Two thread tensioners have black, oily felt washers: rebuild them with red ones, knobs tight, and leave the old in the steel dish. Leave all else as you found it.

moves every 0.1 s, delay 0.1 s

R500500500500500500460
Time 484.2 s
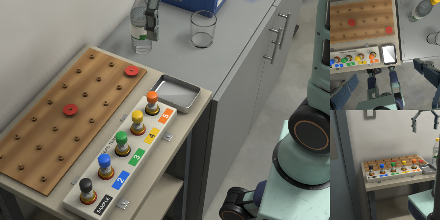C550 R504676463500600499534500594138e573598410

R499507497500507500460
R498518494500517500460
R496532489500523500460
R494544486500524500460
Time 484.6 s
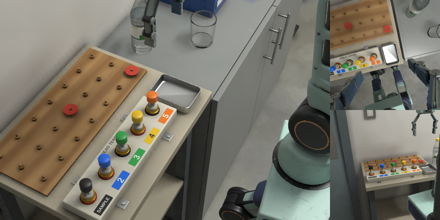C550 R504682462501600499549500587111e573598410

R493552483500525501460
R493553482500525501460
R493539480500525501470
R492519477500525500500
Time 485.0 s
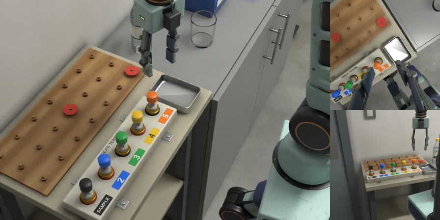C550 R501703454500600499578500563053e570599411

R494506481500519500500
R497504491
R499503499500502501500
hold
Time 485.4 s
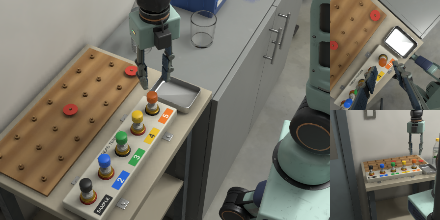C550 R499707448500600500589500545044e569599410

R500500500500500500500
hold
R500500500500500500493
R498504499
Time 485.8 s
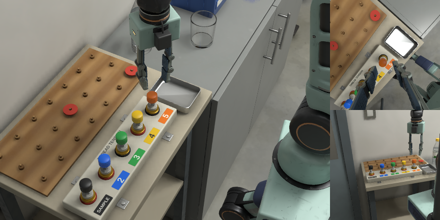C550 R499707448500600500590500544044e569599410

R495510498
R495518497
R497523498
R499523500
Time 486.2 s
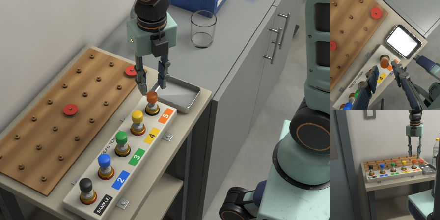C550 R497713447500600500590500544037e566600412

R500521500
R500514500
hold
hold
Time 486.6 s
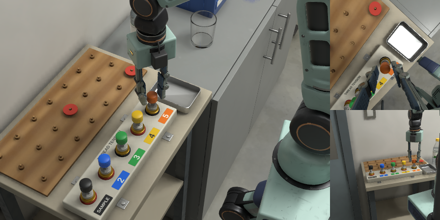C550 R497720447500600500590500544037e562601414

R500500500500500500478
R500500500
hold
hold
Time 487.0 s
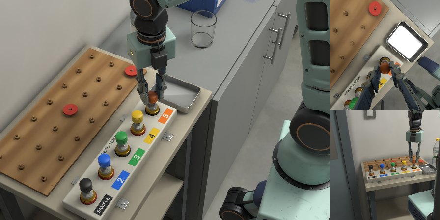C550 R497720447500600500590500544026e562601414

hold
hold
hold
hold
R500499500500497500500
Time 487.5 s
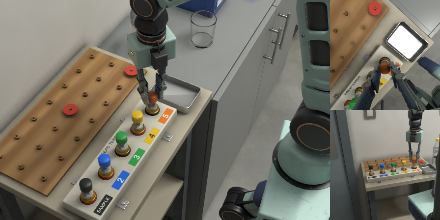C550 R497720447500600500590500544025e562601414

R500499500500494500500
R500499500500492500500
R500499500500493500500
R500499500500496500500
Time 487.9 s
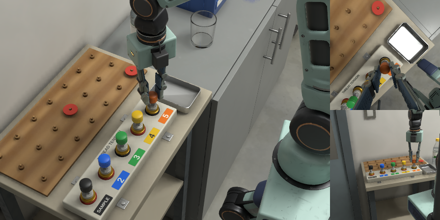C550 R497720447500600500586500551025e562601414

hold
hold
hold
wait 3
R500498500500478500500
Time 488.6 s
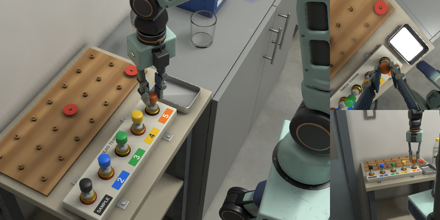C550 R497720447500600500585500553025e562601414

R500498500501457500500
R499499500501449500500
R499499500500448500500
R499499500500448500500
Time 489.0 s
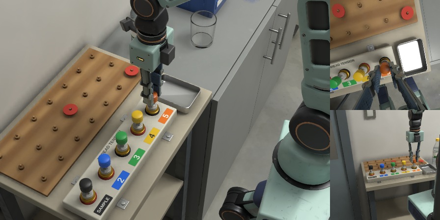C550 R497720447500600500540500592024e563601415

R499499500501448500500
R499498500501449500500
R499498499501449500500
R499498499501449500500
